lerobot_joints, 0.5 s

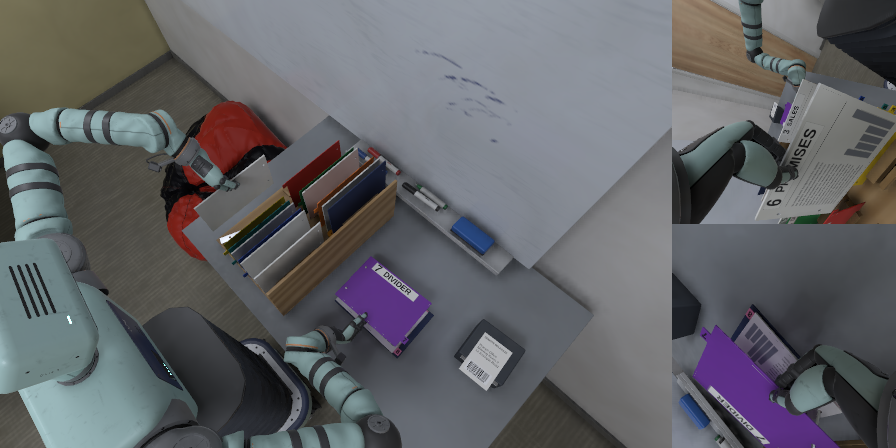R joints 64 50 -102 116 27 -96 -41, 480 -189 819, 100 -2 -1, -1 -12 -99, 0, tips 13 33 104, 18 41 105, 2 41 104. L joints 76 94 -61 125 129 -53 -40, 437 215 1069, 40 -1 -91, 1 100 -1, 0, tips 12 -33 104, 16 -44 105, 3 -46 105. Torso joints 250. Base. Camera 308 -381 1872, 26 37 -89, 73 -68 -8
{"right_j1.pos": 64.3, "right_j2.pos": 49.6, "right_j3.pos": -101.5, "right_j4.pos": 116.2, "right_j5.pos": 27.0, "right_j6.pos": -95.7, "right_j7.pos": -41.2, "right_grip.pos": 0, "right_thumb_x.pos": 13.1, "right_thumb_y.pos": 32.7, "right_thumb_z.pos": 103.5, "right_index_x.pos": 17.9, "right_index_y.pos": 41.0, "right_index_z.pos": 105.2, "right_middle_x.pos": 2.0, "right_middle_y.pos": 41.2, "right_middle_z.pos": 104.0, "left_j1.pos": 76.3, "left_j2.pos": 93.9, "left_j3.pos": -60.7, "left_j4.pos": 124.7, "left_j5.pos": 128.8, "left_j6.pos": -52.9, "left_j7.pos": -39.8, "left_grip.pos": 0, "left_thumb_x.pos": 11.6, "left_thumb_y.pos": -32.8, "left_thumb_z.pos": 104.3, "left_index_x.pos": 16.1, "left_index_y.pos": -43.9, "left_index_z.pos": 105.0, "left_middle_x.pos": 2.8, "left_middle_y.pos": -45.5, "left_middle_z.pos": 105.0, "t1.pos": 250.2, "forward.pos": 0.0, "left.pos": 0.0, "turn_left.pos": 0.0}

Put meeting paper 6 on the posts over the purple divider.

{"right_j1.pos": 63.8, "right_j2.pos": 49.5, "right_j3.pos": -101.6, "right_j4.pos": 116.2, "right_j5.pos": 26.6, "right_j6.pos": -95.9, "right_j7.pos": -41.0, "right_grip.pos": 0, "right_thumb_x.pos": 15.8, "right_thumb_y.pos": 61.7, "right_thumb_z.pos": 87.6, "right_index_x.pos": 15.0, "right_index_y.pos": 21.5, "right_index_z.pos": 95.0, "right_middle_x.pos": 4.0, "right_middle_y.pos": 33.3, "right_middle_z.pos": 99.0, "left_j1.pos": 76.3, "left_j2.pos": 93.9, "left_j3.pos": -60.7, "left_j4.pos": 124.7, "left_j5.pos": 128.8, "left_j6.pos": -53.0, "left_j7.pos": -39.8, "left_grip.pos": 0, "left_thumb_x.pos": 12.1, "left_thumb_y.pos": -48.8, "left_thumb_z.pos": 97.7, "left_index_x.pos": 16.9, "left_index_y.pos": -36.2, "left_index_z.pos": 101.6, "left_middle_x.pos": 3.5, "left_middle_y.pos": -41.7, "left_middle_z.pos": 103.0, "t1.pos": 250.3, "forward.pos": 0.0, "left.pos": 0.0, "turn_left.pos": 0.0}
